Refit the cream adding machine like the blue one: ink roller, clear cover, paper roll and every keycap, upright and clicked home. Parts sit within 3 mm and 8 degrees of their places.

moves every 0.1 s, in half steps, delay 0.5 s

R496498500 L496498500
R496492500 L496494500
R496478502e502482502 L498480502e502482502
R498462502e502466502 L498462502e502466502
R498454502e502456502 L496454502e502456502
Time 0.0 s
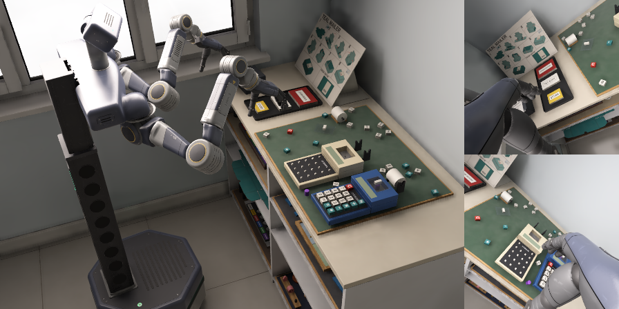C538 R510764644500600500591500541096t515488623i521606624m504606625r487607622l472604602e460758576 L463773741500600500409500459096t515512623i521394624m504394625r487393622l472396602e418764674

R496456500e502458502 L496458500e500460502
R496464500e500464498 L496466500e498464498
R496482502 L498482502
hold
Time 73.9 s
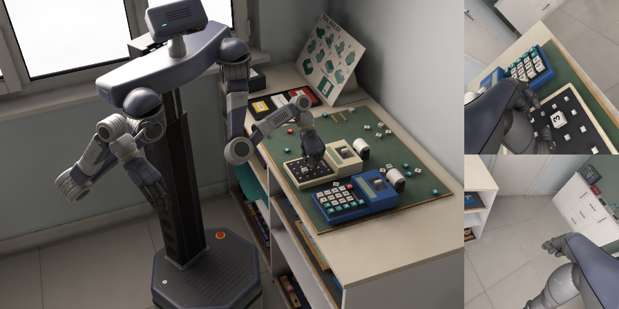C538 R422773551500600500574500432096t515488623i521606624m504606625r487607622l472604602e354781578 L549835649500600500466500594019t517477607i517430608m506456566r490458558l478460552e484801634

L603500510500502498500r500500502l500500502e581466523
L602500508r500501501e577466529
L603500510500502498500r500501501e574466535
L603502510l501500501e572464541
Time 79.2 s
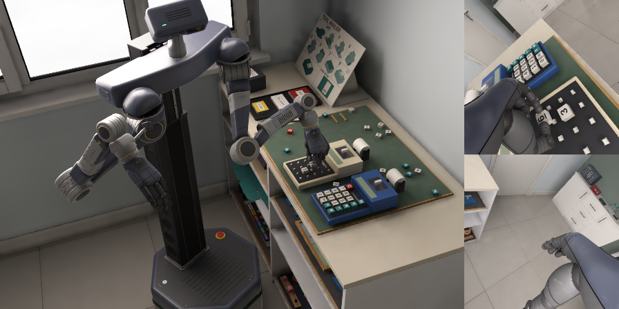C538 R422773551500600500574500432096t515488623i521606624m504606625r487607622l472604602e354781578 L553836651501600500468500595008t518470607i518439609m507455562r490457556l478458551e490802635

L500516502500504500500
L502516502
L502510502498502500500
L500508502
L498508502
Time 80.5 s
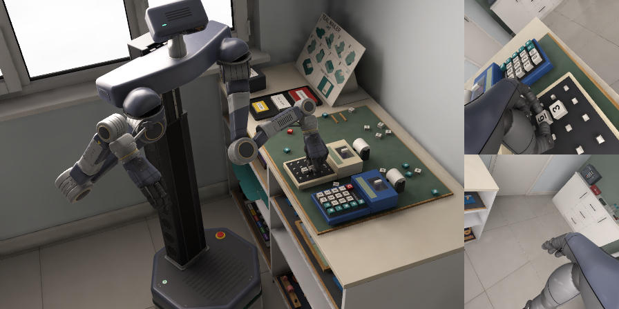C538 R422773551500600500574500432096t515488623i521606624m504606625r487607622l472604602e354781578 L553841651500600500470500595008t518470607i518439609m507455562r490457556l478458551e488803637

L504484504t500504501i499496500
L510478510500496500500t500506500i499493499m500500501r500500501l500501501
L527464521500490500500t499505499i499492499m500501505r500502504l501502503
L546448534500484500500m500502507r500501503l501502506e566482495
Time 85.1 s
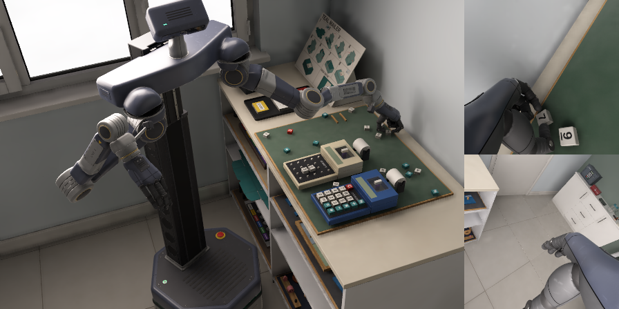C538 R422773551500600500574500432096t515488623i521606624m504606625r487607622l472604602e354781578 L639849711500600500402500519011t517472606i518436608m507457574r490459566l479461560e551784678

L498496500t501493496i502508495m500500497r500500497
L496488500500498500500t501492496m500500497l501500497
L488474495500490500500t500491496i502511495m500500497r500500497
L471462487500482500500m500500497r500500497l501499497
L447458472500466500500m500500497e464510405
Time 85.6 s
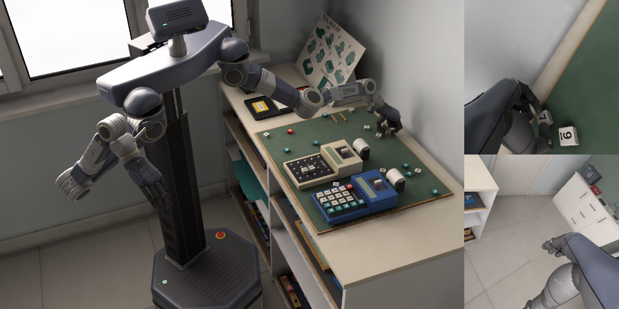C538 R422773551500600500574500432096t515488623i521606624m504606625r487607622l472604602e354781578 L639849711500600500402500519008t517471607i518439609m507457574r490459566l479461560e550784678

L426458463500450500500m500500497r500500497l500500498e445514384
L410458454500438500500m500500497l500500498e425514377
L400456450500430502500m500500497r500500497l500500498e409508384
L396460450500428502500e403498396
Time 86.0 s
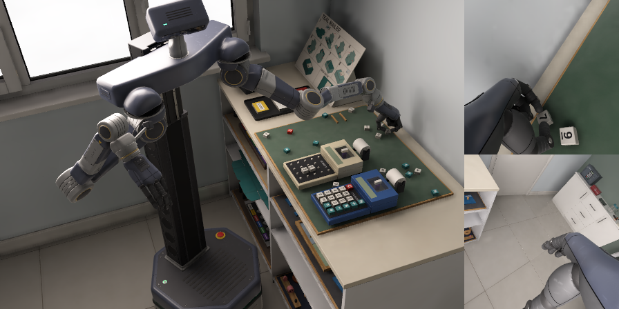C538 R423773551500600500574500432096t515488623i521606624m504606625r487607622l472604602e354781578 L638846711500600500401500516007t518470607i518439609m507457571r490459563l479461557e550784675

L396468450500426502500m500499497r500499498l500499498e402492410
L396482448500426502500e401492426
L396492448500426502500
L396498450500426502500m500499499r499499499l500499499
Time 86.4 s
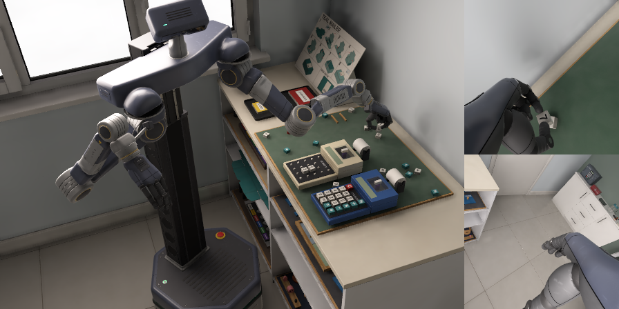C538 R422773551500600500574500432096t515488623i521606624m504606625r487607622l472604602e354781578 L624837703501600500402501482007t518470607i518439609m507457567r490460560l479460554e538787652

L396500450500426502500
L396502448500426502500
L398502448498426502500r500499499e443482478
L400504450498428502500e453476480
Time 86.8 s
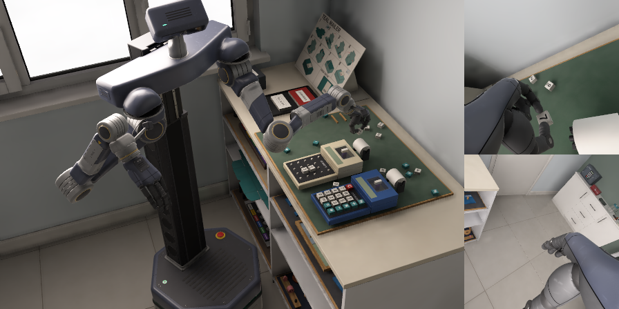C538 R422773551500600500574500432096t515488623i521606624m504606625r487607622l472604602e354781578 L601830692501600500425501434008t518470608i518439609m507456564r491459557l479459552e516787632

L404508452500432504500e461478486
L420516459500442504500e472484491
L441522471500456502500e482490495
L465526483498474502500
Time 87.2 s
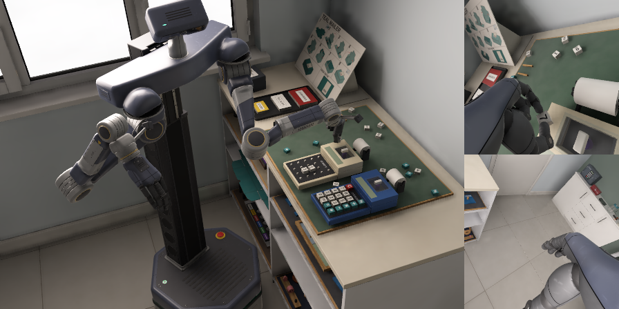C538 R422773551500600500574500432096t515488623i521606624m504606625r487607622l472604602e354781578 L581830682501600500464501407008t518470608i518439609m507455563r490458557l478458551e497787625

L484526493498488502500
L496518500
L500510502
hold
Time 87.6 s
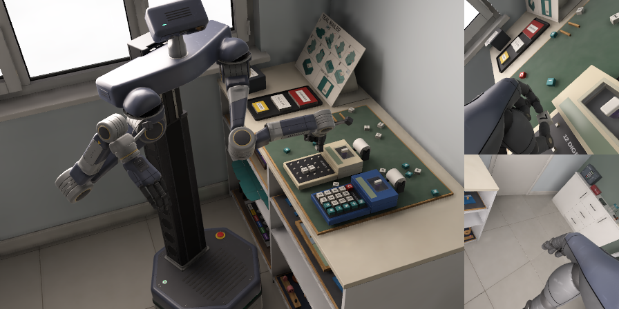C538 R422773551500600500574500432096t515488623i521606624m504606625r487607622l472604602e354781578 L558831670501600501520500402008t518470608i518439609m507455563r490457556l478458551e487783622

hold
hold
hold
hold
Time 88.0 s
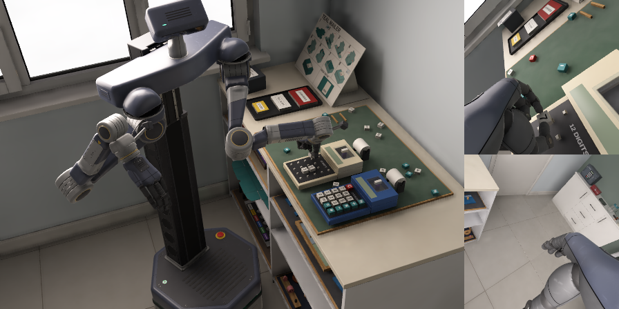C538 R422773551500600500574500432096t515488623i521606624m504606625r487607622l472604602e354781578 L553836667501600500532500405008t518470608i518439609m507455563r490457556l478458551e485783622

L500500504
hold
L500500504
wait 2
L500504502
L498508504
L498510504
L498510502
L498510502
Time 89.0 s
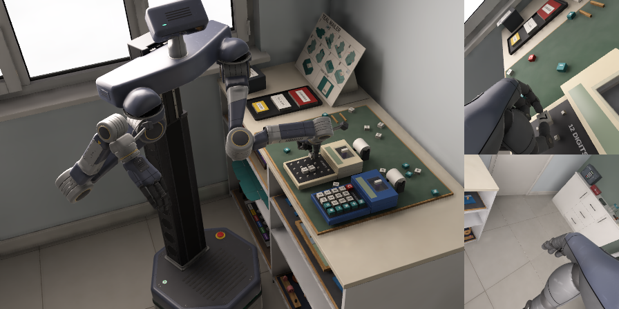C538 R422773551500600500574500432096t515488623i521606624m504606625r487607622l472604602e354781578 L554837668500600500532500405008t518470608i518439609m507455563r490457556l478458551e486784622

L500508502
L500510502
L502510504
hold
